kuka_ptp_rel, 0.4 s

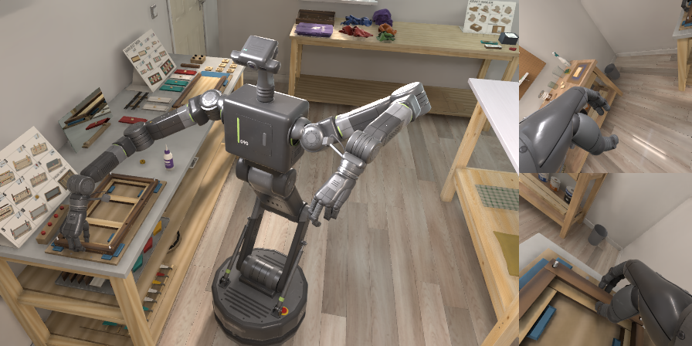R joints 60 46 -60 56 80 -50 -18, 614 -390 42, -1 -1 -100, 94 33 -2, 22, tips 14 27 125, 24 65 125, 7 65 125, -9 36 61, -21 39 54. L joints 27 128 -19 118 -49 49 172, 333 395 362, 0 0 -100, -95 30 0, 46, tips 15 -16 124, 24 -77 125, 6 -77 125, -10 -40 66, -22 -39 60. Torso joints 385. Base. Camera 1093 636 1119, -68 -40 -62, -52 85 1

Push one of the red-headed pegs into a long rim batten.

R: GRIP(30.1)
R: SET_thumb({thumb_x 0.9, thumb_y -2.6, thumb_z 0.0})
R: SET_index({index_x 0.0, index_y 2.9, index_z 0.0})
R: SET_middle({middle_x 0.0, middle_y 3.6, middle_z 0.0})
R: SET_ring({ring_x 0.1, ring_y 3.2, ring_z 3.1})
R: SET_little({little_x -0.2, little_y 0.0, little_z 2.1})
L: GRIP(46.0)
